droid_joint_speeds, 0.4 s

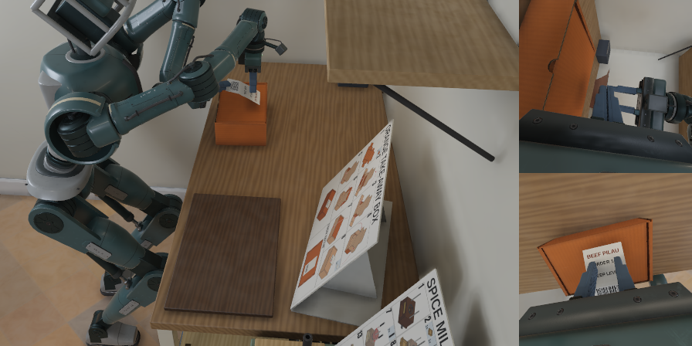R joints 107 -13 -90 50 -75 98 -111, 478 120 155, -1 0 -100, -7 -100 0, 30. L joints 129 -2 -122 133 -109 115 60, 394 121 156, 83 53 -19, 24 -2 97, 0. Torso joints 255. Base. Camera 423 -1293 968, 4 77 -63, 100 -5 1

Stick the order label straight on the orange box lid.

[-0.07, 0.03, -0.04, 0.09, -0.03, -0.07, 0.04, 0.73, -0.02, -0.26, -0.20, -0.04, 0.04, -0.16, 0.26, 1.00, 0.001, 0.000, 0.000, 0.000]
